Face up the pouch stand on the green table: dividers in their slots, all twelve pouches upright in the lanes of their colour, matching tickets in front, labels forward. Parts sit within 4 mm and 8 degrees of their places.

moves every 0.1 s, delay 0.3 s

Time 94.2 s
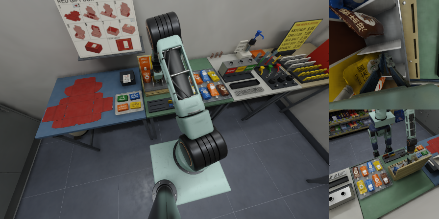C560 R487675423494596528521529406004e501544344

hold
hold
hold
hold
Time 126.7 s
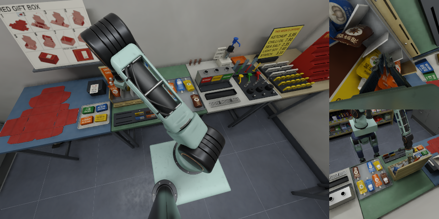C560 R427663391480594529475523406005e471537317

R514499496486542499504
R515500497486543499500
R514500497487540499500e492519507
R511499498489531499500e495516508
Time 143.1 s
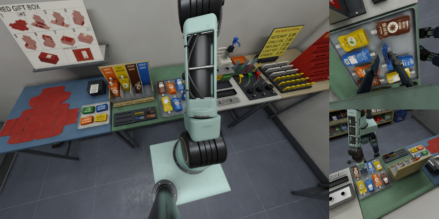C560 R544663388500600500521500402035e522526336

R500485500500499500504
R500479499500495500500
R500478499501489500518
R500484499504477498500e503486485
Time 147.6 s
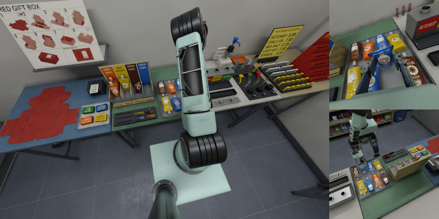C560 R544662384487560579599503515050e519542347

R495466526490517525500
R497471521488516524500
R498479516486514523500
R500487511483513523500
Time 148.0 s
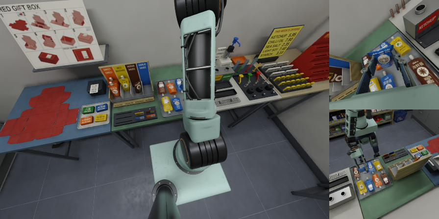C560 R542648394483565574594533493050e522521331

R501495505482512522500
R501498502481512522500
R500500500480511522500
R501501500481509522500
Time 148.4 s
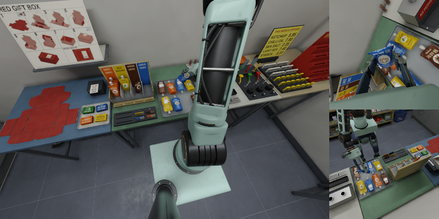C560 R541638401474573563573558464050e532512321

R501501500481507524500
R501501500482505526500
R501502500484502528500
R501501501486500528500
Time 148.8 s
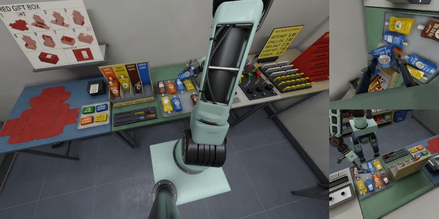C560 R541638402458578547545563436050e538515325

R501501501487500528500
R501500500489500523500
R501500500492500516500
R500499500496501509500
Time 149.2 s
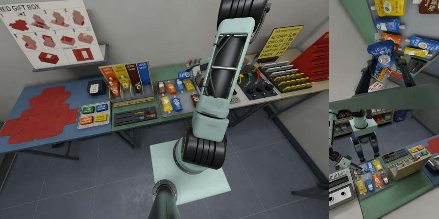C560 R542638402430565530518556419050e549529337

hold
hold
hold
hold
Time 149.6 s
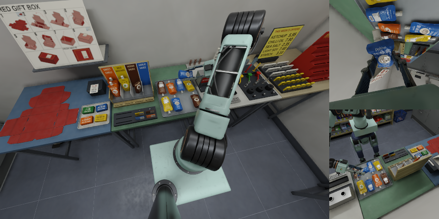C560 R542638402416549523504548412050e558541342

R500500500505501501500
R500501499511504503500
R501501498519507505500
R500501497526508506500e519505494
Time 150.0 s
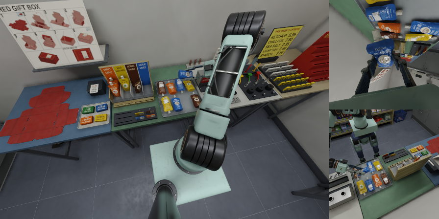C560 R542638403416548524503549413050e559541342

R501502497528509506500
R501502498529510507500
R501501498529510507500
R500501499529509506500
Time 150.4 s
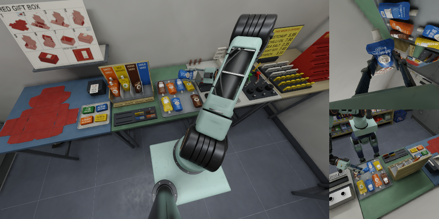C560 R542639402416531546490574433050e564542340

R499502499528508503500
R500502499526507499500
R500500499519504489500
R499498499512502479500
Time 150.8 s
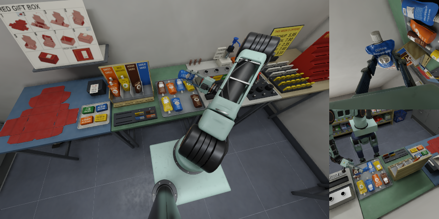C560 R543639401423498564475593473050e577554339

R499497500509500472500
R499498500507499470500
R500498500506500469500
R500499500506500470500
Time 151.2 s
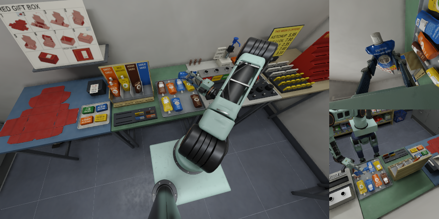C560 R543639401426497567495600500050e579558340

R499498500506500469500
R499499500506500470500
R499499499506500470500
R500501497506500470500
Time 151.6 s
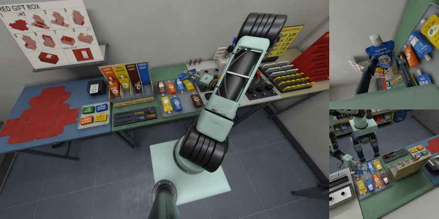C560 R542639401431525568542590510050e568541337

R500507492505500473500
R501514488505501476500
R502520484504501479500e481498504
R503524482504502479500
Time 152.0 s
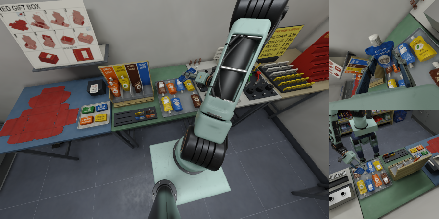C560 R542640400448546572577561517050e555526332

R503524481504502480500
R503524480503502481500
R502524482503501482500e479518519
R502524484503501483500e469526525
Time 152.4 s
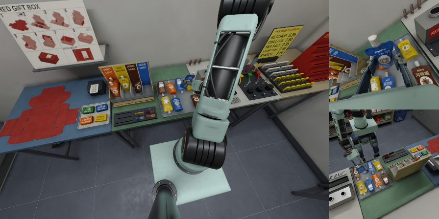C560 R543649393467556576593531517050e546524333

R502524487502501487500e467532526
R501523492502501492500e472533523
R501522497e478532519
R500521500e481530516
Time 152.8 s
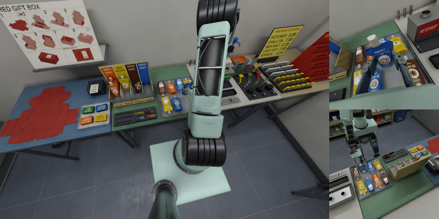C560 R544660385484559579598505517050e536532341

R500515501500500500500e485523511
R500510500e488515507
R500505499e489509504
Re490506502
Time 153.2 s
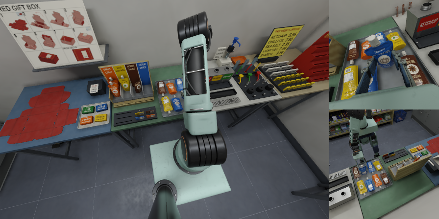C560 R545669384487559580599500516050e525546350

R499500500
hold
hold
R500501500e496502501
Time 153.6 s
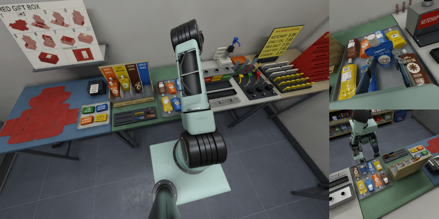C560 R545671383487559580599500516050e521552352

R500502500e492506501
R500504500e490509502
R500505499e490510503
R501504500e490510502
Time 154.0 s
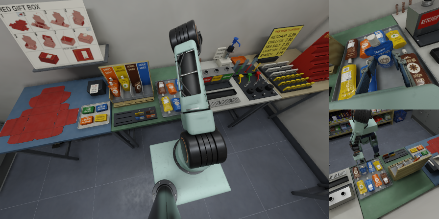C560 R545671384487559580599500516050e519553352

R500503500500500500504e490508501
hold
hold
hold
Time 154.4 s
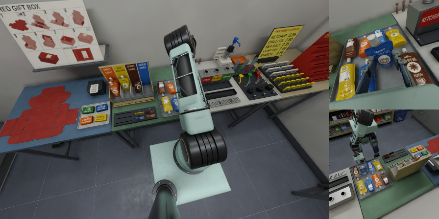C560 R545673384487559580599500516050e515556353

hold
hold
R500500500500500500503
hold
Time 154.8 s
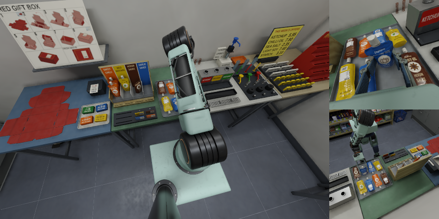C560 R545673384487559580599500516055e514558353

R500500500500500500508
hold
hold
hold
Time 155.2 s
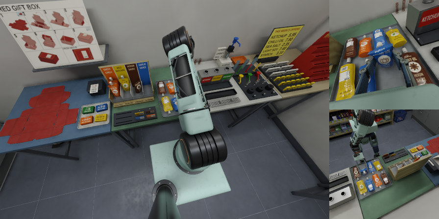C560 R545673384487559580599500516060e514558353

R500500500500500500515
hold
hold
hold
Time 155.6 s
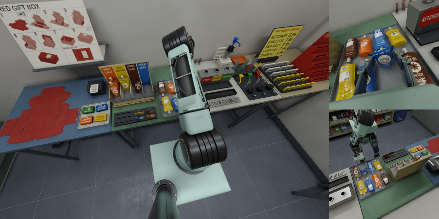C560 R545673384487559580599500516068e514558353

R500500500500500500509
hold
hold
hold
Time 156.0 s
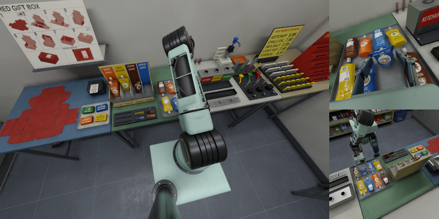C560 R545673384487559580599500516083e514558353

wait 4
R500500500500500500460
hold
hold
hold
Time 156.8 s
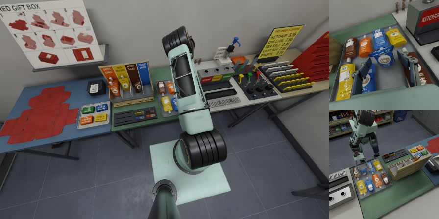C560 R545673384487559580599500516090e514558353

hold
hold
hold
hold
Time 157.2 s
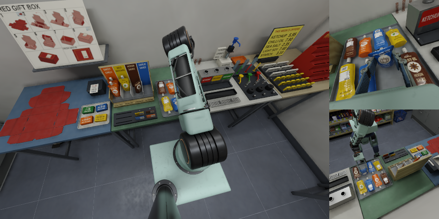C560 R545673384487559580599500516050e514558353

R500498500499500500500
R500493501498500499500e490492495
R500487501495500499500e480483489
R499482499491500499500e478468481
R500482498485499497500
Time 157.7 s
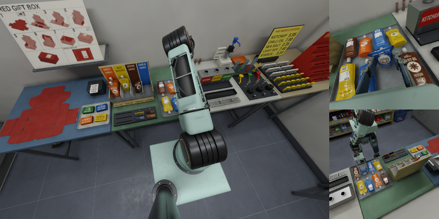C560 R545673383487560579599500516050e514557353

R500487497478499496500
R501492496475499496500
R502494495477499495500
R502495496478499495500
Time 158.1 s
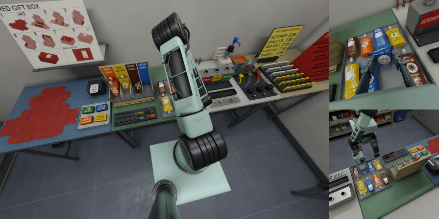C560 R545666383488571570599500517050e506544345

R501495497479499496500e502485487
R502495498481499496500e483502496
R501496497481499496500e467519504
R500497495477499495500e462531510
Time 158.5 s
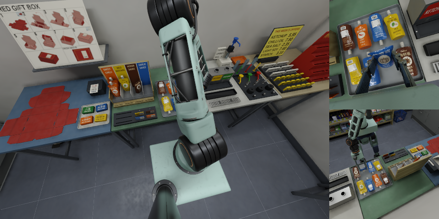C560 R545664381492591540598501519050e507526333

R500496493472499495500e467539515
R501498494470499494500
R502501495470500493500
R502505497470500493500
